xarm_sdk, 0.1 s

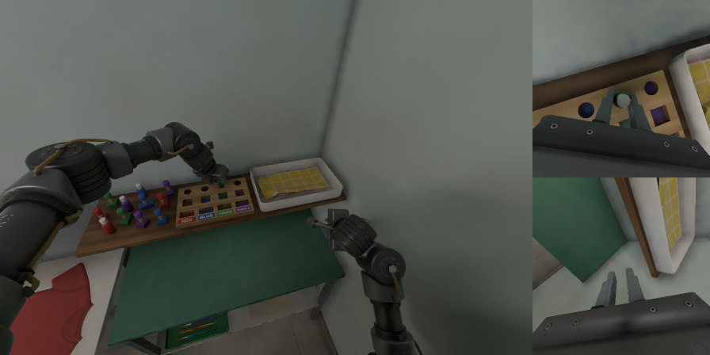R 534 -205 1084, 67 -4 -74, 74 -3 67, 18. L 733 185 1099, 44 -12 -89, -26 -97 0, 26. Base. Head 0 41. Camera 134 0 1644, 75 0 -66, 0 -100 0
right.set_servo_cartesian([533.9, -205.2, 1084.2, 138.1, 0.2, 87.2])
right.set_gripper_position(143)
left.set_servo_cartesian([732.8, 184.7, 1099.3, 179.7, -27.1, -15.0])
left.set_gripper_position(198)
base.move(0.0, 0.0, 0.0)
head.move(0.1, 41.4)

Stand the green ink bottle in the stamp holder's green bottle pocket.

right.set_servo_cartesian([533.7, -205.2, 1084.3, 138.1, 0.2, 87.2])
left.set_servo_cartesian([732.9, 184.5, 1097.4, 179.8, -27.1, -15.1])
left.set_gripper_position(154)
